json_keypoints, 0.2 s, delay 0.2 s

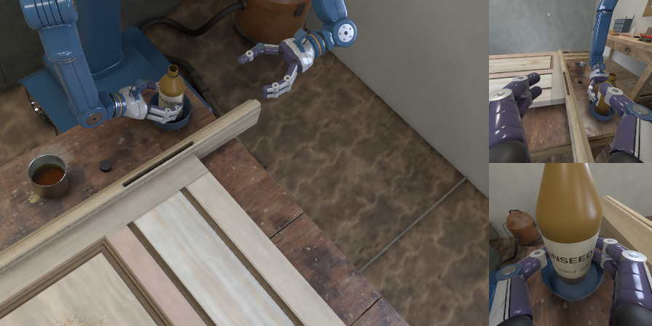R 460 -134 75, 15 92 -36, 99 -16 0, 55, tips 0 -35 145, 12 36 146, -12 37 146. L 624 -13 259, -16 -97 -18, -98 17 -6, 90, tips 0 54 145, 12 -53 147, -12 -53 147. Camera 1160 -731 1315, -30 43 -85, 65 75 15
{"right": {"points": [441.5, -244.5, 118.1, 423.2, -127.8, 75.2, 496.8, -140.0, 75.3], "thumb": [0.0, -35.1, 144.8], "index": [11.5, 36.4, 146.1], "middle": [-11.5, 36.8, 146.4]}, "left": {"points": [642.9, 103.8, 281.0, 569.6, -3.3, 256.2, 678.1, -22.2, 262.7], "thumb": [0.0, 54.2, 145.2], "index": [11.5, -53.4, 146.7], "middle": [-11.5, -53.0, 146.9]}}

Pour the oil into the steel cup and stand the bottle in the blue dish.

{"right": {"points": [441.4, -244.7, 115.0, 421.2, -127.7, 71.8, 499.0, -140.8, 72.0], "thumb": [0.0, -38.3, 144.8], "index": [11.5, 40.0, 146.4], "middle": [-11.5, 40.4, 146.6]}, "left": {"points": [643.2, 103.7, 281.2, 569.8, -3.2, 256.2, 678.2, -22.3, 262.7], "thumb": [0.0, 54.1, 145.3], "index": [11.5, -53.5, 146.5], "middle": [-11.5, -53.2, 146.9]}}
